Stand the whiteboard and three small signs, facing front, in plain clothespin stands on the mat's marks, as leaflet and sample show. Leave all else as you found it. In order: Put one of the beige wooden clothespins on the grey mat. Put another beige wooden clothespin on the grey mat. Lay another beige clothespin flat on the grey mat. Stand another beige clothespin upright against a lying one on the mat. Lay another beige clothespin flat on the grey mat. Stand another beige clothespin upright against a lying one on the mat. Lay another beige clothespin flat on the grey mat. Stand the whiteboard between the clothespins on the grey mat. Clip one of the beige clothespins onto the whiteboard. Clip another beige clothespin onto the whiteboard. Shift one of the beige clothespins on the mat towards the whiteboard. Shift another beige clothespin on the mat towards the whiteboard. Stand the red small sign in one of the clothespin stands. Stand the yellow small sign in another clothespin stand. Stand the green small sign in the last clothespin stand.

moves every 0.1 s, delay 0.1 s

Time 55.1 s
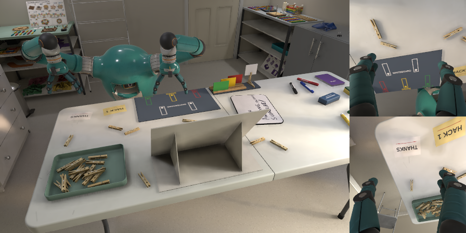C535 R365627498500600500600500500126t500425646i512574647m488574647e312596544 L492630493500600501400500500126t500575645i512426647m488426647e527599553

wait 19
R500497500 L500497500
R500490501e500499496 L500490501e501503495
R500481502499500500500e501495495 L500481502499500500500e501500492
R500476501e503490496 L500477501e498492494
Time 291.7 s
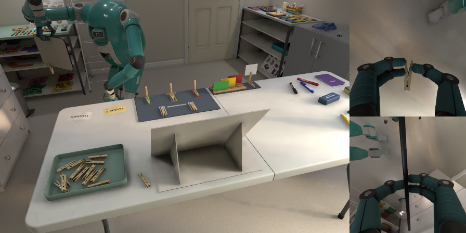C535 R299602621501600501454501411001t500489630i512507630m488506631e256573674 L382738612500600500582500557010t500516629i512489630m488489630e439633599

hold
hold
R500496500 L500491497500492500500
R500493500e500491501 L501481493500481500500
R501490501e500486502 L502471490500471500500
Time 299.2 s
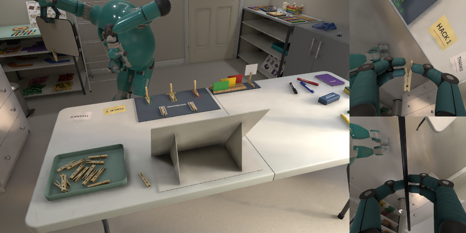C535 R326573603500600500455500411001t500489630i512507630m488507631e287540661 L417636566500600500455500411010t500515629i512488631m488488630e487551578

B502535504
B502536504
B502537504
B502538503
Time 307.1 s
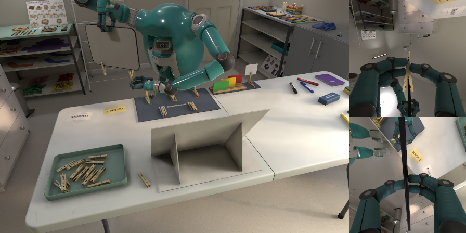C535 R418573544500600500462500408001t500489629i512507630m488507631e375540600 L437639539407500538462497407004t500512629i512492630m488490630e558606519

L500500499
hold
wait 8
L500499501500501501500
L500497501
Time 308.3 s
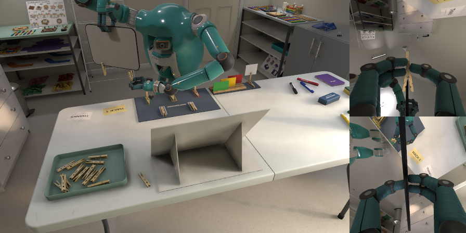C535 R418573544500600500462500408001t500489629i512507630m488507631e375540600 L437639538407500538462496407004t500512629i512492630m488490630e558606519

L500493501
L500490501
L500489501
L500490500
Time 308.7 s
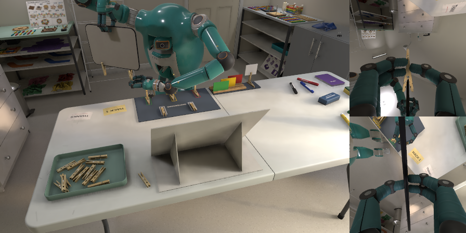C535 R418573544500600500462500408001t500489629i512507630m488507631e375540600 L437636539408499538462496408004t500512629i512492630m488490630e559604518

L500492499
L500495500
L500497500
Lt500491494i500506497m500509495
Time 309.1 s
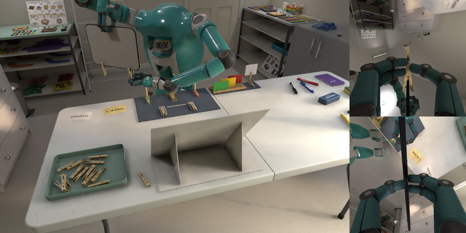C535 R418573544500600500462500408001t500489629i512507630m488507631e375540600 L437633539408500538462496408004t500512629i512492630m488490630e559603518

Lt500497498i500502499m500503499
Lt500501500i500499500m500499500
Lt500502500i500498500m500498500
Lt500502499i500498499m500497499
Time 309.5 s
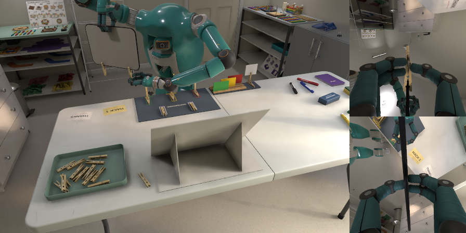C535 R418573544500600500462500408001t500489629i512507630m488507631e375540600 L437633539408499538462496408008t500514630i512490631m488489631e559603518

Lt500503499i500497499m500496499
Lt500509501i500490500m500492500
Lt500506500i500491500
Li500494500
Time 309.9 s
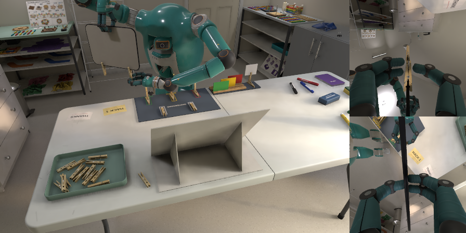C535 R418573544500600500462500408001t500489629i512507630m488507631e375540600 L437633539408499538462496408022t500521630i512482630m488482631e559603518

Li500498500
hold
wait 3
L511502496t500508501i500491500m500492500
L523505491t500510502i500489500m500490500e515489502
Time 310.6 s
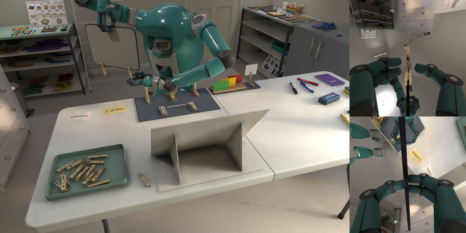C535 R418573544500600500462500408001t500489629i512507630m488507631e375540600 L437633538408499539461496408025t500522629i512480630m488479631e559603518

L533506486e521485504
Rm500484488 L539505483499500500500t500504500
L543506482
L543504482500500498500t500501499
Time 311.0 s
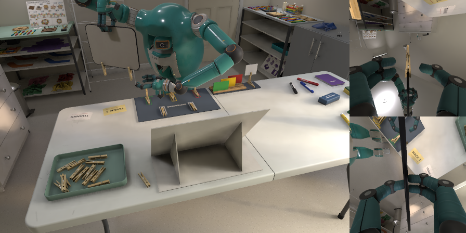C535 R418573544500600500462500408001t500489629i512507630m488507631e375540600 L455636531408500538462496408045t500531630i512470630m488470631e571596521

L542501483501499490500t500500499
L543499484500497481500
L543496485499494475500
L543495486498492471500
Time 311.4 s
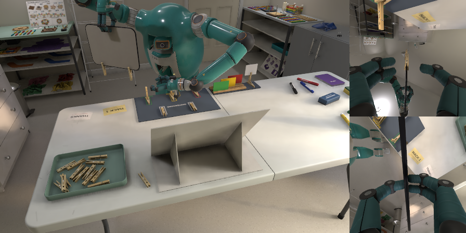C535 R418573544500600500462500408001t500489629i512507630m488507631e375540600 L471636525408518535465503406045t500532629i512469630m488470631e581585524

L539495488498492472500
L535495489497491474500
L532495489497491475500
L531495490497491475500
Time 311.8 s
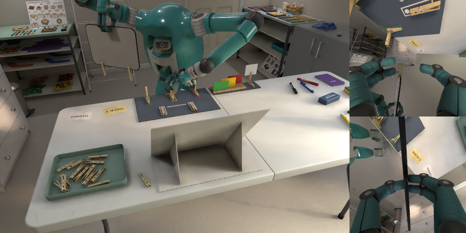C535 R418573544500600500462500408001t500489629i512507630m488507631e375540600 L490634519421558520483511402045t500532629i512469630m488470631e593561537

L530496490497490476500
L533496489496488475500
L538496488496486473500
L538496487496485475500
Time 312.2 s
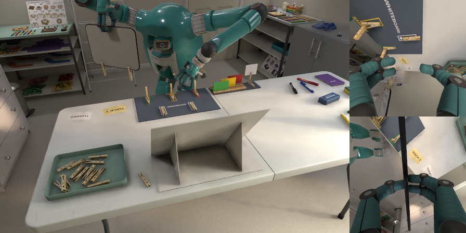C535 R418573544500600500462500408001t500489629i512507630m488507631e375540600 L506633514446584505504508400045t500531629i512469630m488470631e598557545

L535496487496486479500
L528497490496489484500
L519499493498493489500
L510500497499496494500
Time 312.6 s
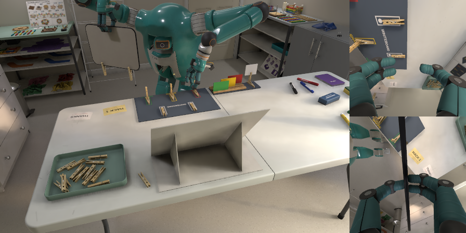C535 R418573544500600500462500408001t500489629i512507630m488507631e375540600 L518632510467594493522500402045t500531629i512469630m488470631e601557548

L504500499
L501500500500500499500
hold
hold
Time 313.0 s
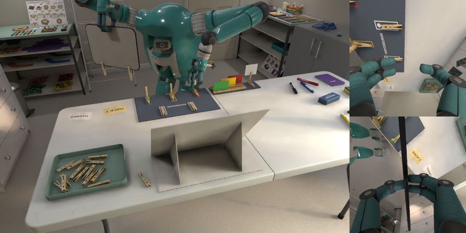C535 R418573544500600500462500408001t500489629i512507630m488507631e375540600 L519632509470595492523499403045t500531629i512469630m488470631e600557548

B496501500
B484505500
B470510500
B457514499
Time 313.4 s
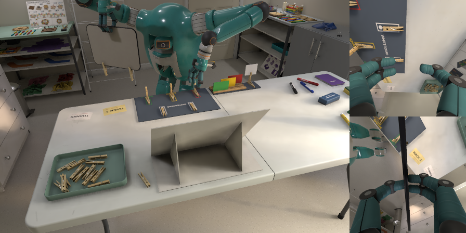C535 R420573546500600501461501408001t500489629i512507630m488507631e377540602 L521633512470595493523500403045t500531629i512469630m488470631e602557550

B449516499
B448517499
B451516499
B459514500
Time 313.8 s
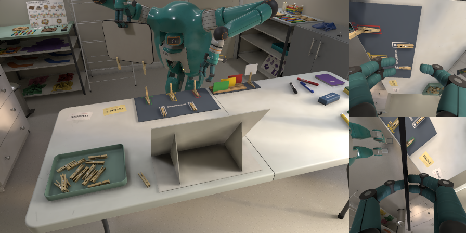C535 R437572564500600500461500408001t500489629i512507630m488507631e392540618 L538632529470595492523499403045t500531629i512469630m488470631e617557565

B470510500
B486505500
hold
hold
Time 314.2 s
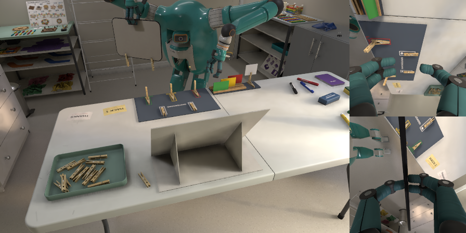C535 R446572573499600500461499408001t500489629i512507630m488507631e403540628 L547632538469595492523499403045t500531629i512469630m488470631e627557575

hold
hold
hold
hold
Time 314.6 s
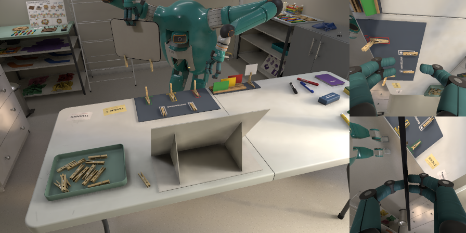C535 R445572572500600500461500408001t500489629i512507630m488507631e402540627 L546632537470595492523499403045t500531629i512469630m488470631e627557575

hold
hold
hold
hold
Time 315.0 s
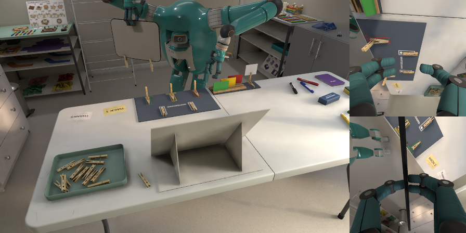C535 R445573572500600500461500408001t500489629i512507630m488507631e402540627 L546632536470595492523499403045t500531629i512469630m488470631e627557575

hold
R508501493500496500500e506496496 L500502501
R517503487500492500500e515491489 L501504502
R526504481500489499500e521488486 L502507503
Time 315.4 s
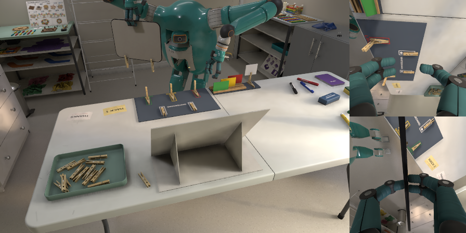C535 R448573569500600500467500406001t500489629i512507630m488507631e405538625 L546633537470595492523499403045t500531629i512469630m488470631e627557575

R531506477500487499500e526491480 L503509504
R532505475500486499500e528497476 L502508504
R531506475500486499500 L502508504
R531506475499486499500 L502508504
